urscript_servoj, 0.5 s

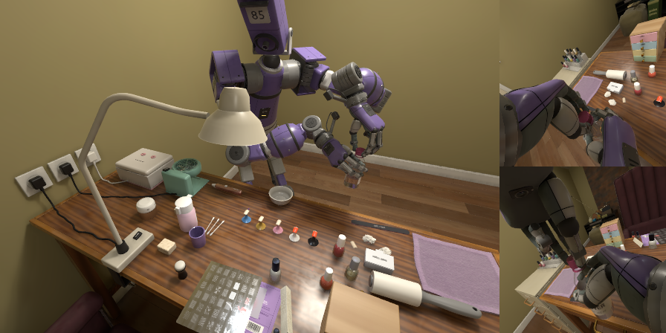R joints 72 7 -62 107 -17 -78 125, 573 121 176, 55 67 -50, 79 -61 5, 21, tips 17 27 123, 22 61 124, 3 66 124, -10 43 54. L joints 106 32 -60 110 44 -109 75, 562 107 242, 0 -1 -100, -96 -29 0, 19, tips 15 -30 124, 24 -64 126, 6 -65 125, -10 -42 56. Torso joints 340. Camera 1048 -423 590, -80 27 -53, 33 94 -2
servoj([1.2538, 0.1269, -1.0754, 1.8679, -0.2991, -1.3654, 2.1785]) # right
rq_move(198) # right
set_thumb([0.017, 0.027, 0.123]) # right
set_index([0.022, 0.061, 0.124]) # right
set_middle([0.003, 0.066, 0.124]) # right
set_ring([-0.010, 0.043, 0.054]) # right
servoj([1.8547, 0.5510, -1.0402, 1.9137, 0.7688, -1.9081, 1.3058]) # left
rq_move(203) # left
set_thumb([0.015, -0.030, 0.124]) # left
set_index([0.024, -0.064, 0.126]) # left
set_middle([0.006, -0.065, 0.125]) # left
set_ring([-0.010, -0.042, 0.056]) # left
set_torso([0.340])

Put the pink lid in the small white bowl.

servoj([1.2842, -0.0718, -1.1342, 1.6802, -0.5337, -1.6850, 2.3567]) # right
rq_move(240) # right
set_thumb([0.019, 0.070, 0.102]) # right
set_index([0.021, 0.046, 0.119]) # right
set_middle([0.005, 0.045, 0.112]) # right
set_ring([-0.010, 0.043, 0.057]) # right
servoj([2.3306, 0.3351, -1.6675, 1.5287, 1.3095, -2.0252, 2.3307]) # left
rq_move(244) # left
set_thumb([0.018, -0.045, 0.120]) # left
set_index([0.022, -0.053, 0.123]) # left
set_middle([0.006, -0.057, 0.122]) # left
set_ring([-0.010, -0.042, 0.057]) # left
